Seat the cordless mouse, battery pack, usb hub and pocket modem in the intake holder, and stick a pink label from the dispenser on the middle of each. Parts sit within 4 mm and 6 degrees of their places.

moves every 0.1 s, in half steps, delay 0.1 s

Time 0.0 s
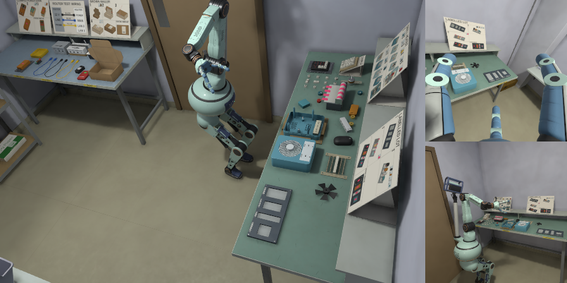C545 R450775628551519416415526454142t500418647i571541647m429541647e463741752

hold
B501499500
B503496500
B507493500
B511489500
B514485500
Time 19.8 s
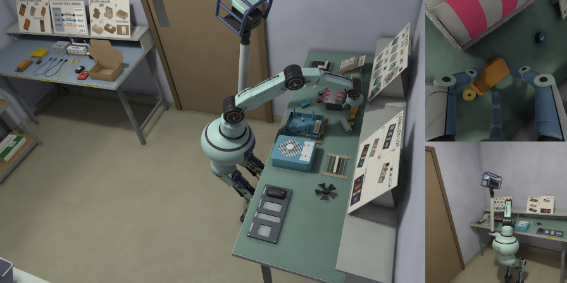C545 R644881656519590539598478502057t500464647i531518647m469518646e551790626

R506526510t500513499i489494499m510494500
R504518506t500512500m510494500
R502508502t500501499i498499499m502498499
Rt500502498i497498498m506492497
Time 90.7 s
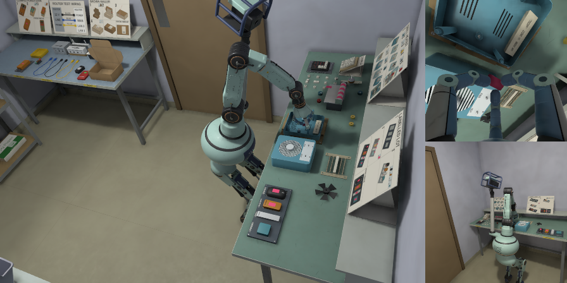C545 R563860605520598496590480461022t500481631i517508632m483508631e486741619

R441508391492502508500
R441508389494502510500
R441510391494500510500
R441512391496500510500
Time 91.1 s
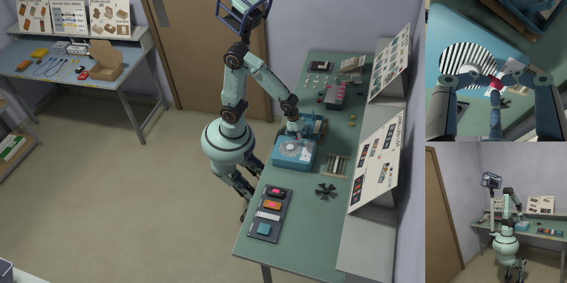C545 R549861581516598492590482461022t500481631i517508632m483508631e484740619

R443512391498500512500
R441514387498500512500
R441516387500500512500
R443516389502502512500
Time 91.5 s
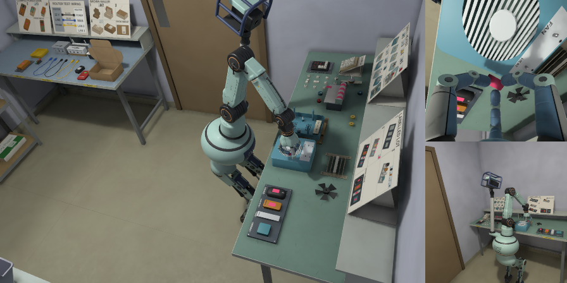C545 R536864558510599491592488462022t500481631i517508632m483508631e489742612

R443518389502502512500
R441520387504500510500
R441522387506500510500
R441526387506500508500
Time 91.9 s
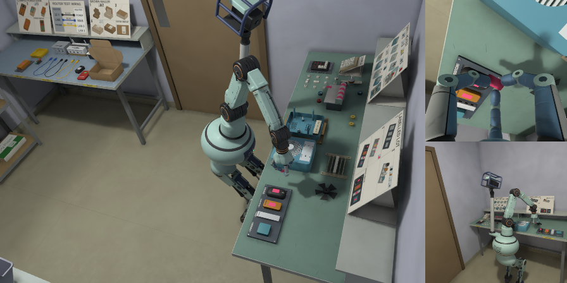C545 R521868531502600495592496461022t500481631i517508632m483508631e494750593

R443526389506500508500
R441528389506500506500
R441532391504500506500
R444534399504500504500
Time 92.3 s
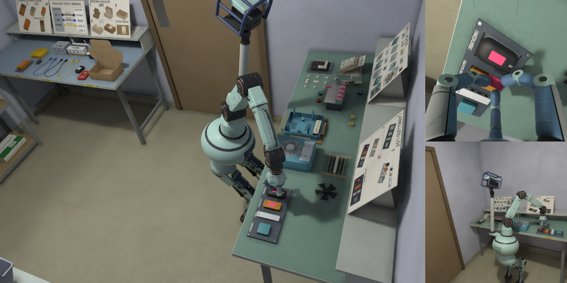C545 R510873510497600499592502462022t500481631i517508632m483508631e494758578

R450532405504500504500
R460528421
R469522443
R483512470
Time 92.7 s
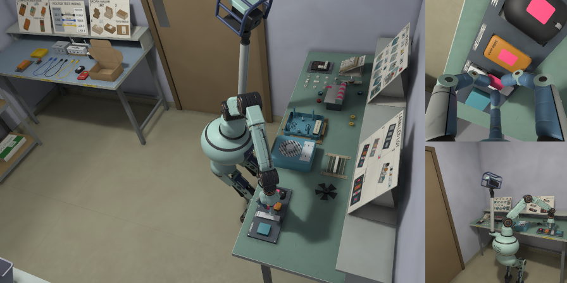C545 R498880489495600503592506462022t500481631i517508632m483508631e491773560

hold
hold
R502500500500500500500
hold
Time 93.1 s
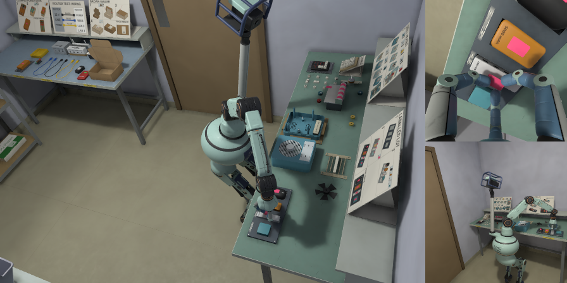C545 R496881486495600502592506462022t500481631i517508632m483508631e490774559

hold
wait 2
R500498500
hold
hold
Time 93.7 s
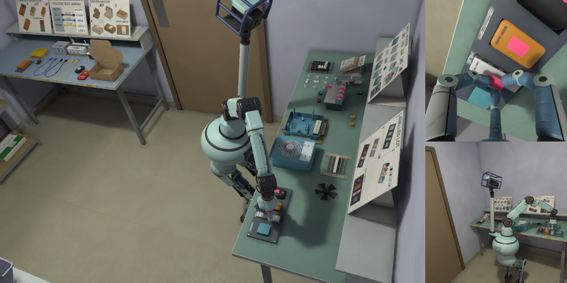C545 R497881486495600502592506462022t500481631i517508632m483508631e490774559

hold
R500508498
R502518498
R502524498
R500522498
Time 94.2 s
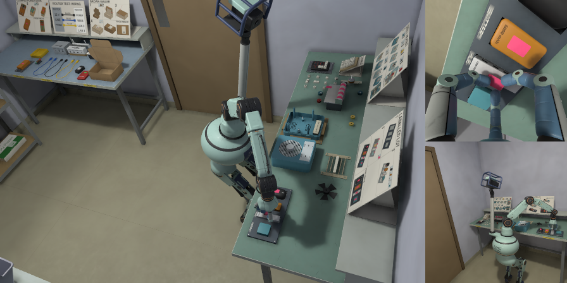C545 R497882486495600502592506462022t500481631i517508632m483508631e491775559

R500516500
R500510500
R500506500t500499501i499501500m501501500
Rt500496501i502503500m498503501
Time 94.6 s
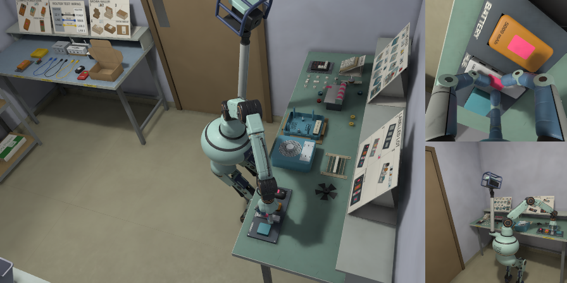C545 R497886486495600502592506462022t500481631i517508632m483508631e491776557

R500502500t500495501i504504500m496504501
Ri504503501
hold
Ri502501501m498501501
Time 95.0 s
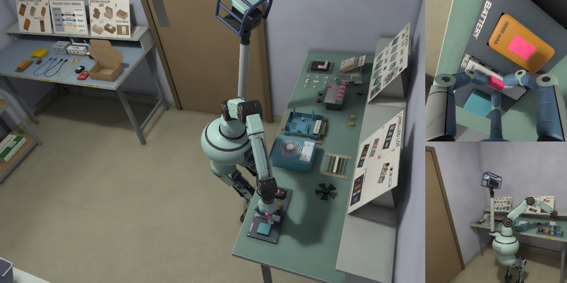C545 R497887486495600502592506462030t500476632i520511632m480512632e491776557

R500500500i502501501
R502494500
R504488498498500496500i502501501
R516484494491500478500
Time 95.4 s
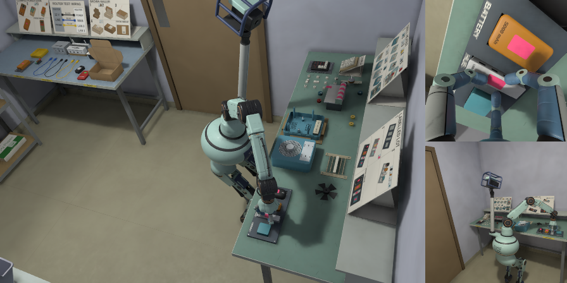C545 R497885486496600502592505462033t500476632i521512633m479512633e491776558

R528484489483500462500i500500499
R534484485479500451500
R536486485479500449500i499500500
R526494487483502460500
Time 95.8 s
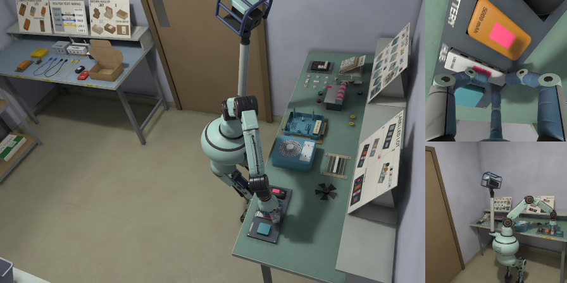C545 R504882483523597490589475463033t500476632i521512632m479512633e487772560

R516504490489502474500
R510510494494500486500
R504514498
R500510500
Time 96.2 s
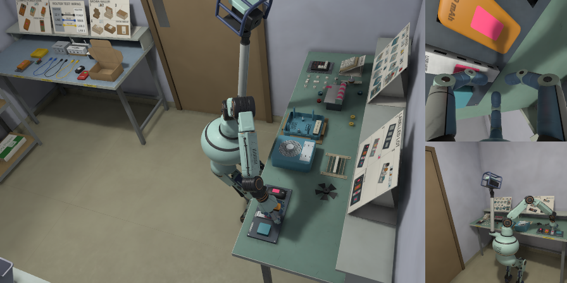C545 R508883481539591483584458465032t500477632i521512633m479512633e484771560

Rt500499501
Rt500497502
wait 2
R500498500t500496502
R502490504
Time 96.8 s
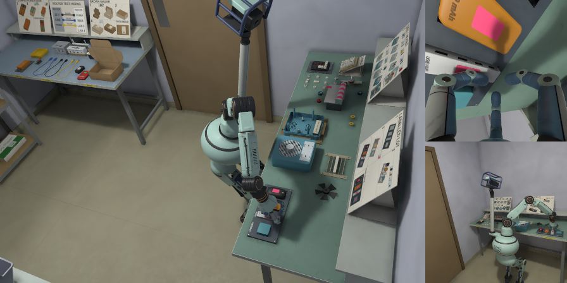C545 R508883481538591484584459465032t500477632i521512633m479512633e484771559

R511484522500500500500
R523480547500500504500t500501500
R536476571500502506500
R546472587500502508500t500502499
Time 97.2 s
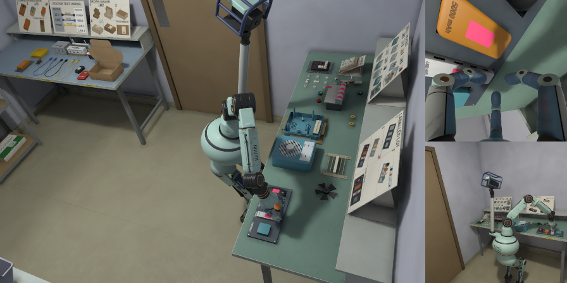C545 R510880486537591484584459465034t500474633i521512633m479512633e486767564

R550472599500500510500
R553472609500500512500
R555472611500502510500
R555474609500502510500
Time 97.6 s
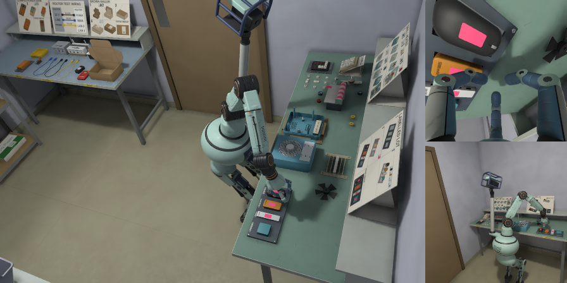C545 R520874507530594482587465464033t500476633i521512633m479512633e491755581

R553478607502500508500
R555480607502500508500
R555482607504500506500
R553482607504500504500
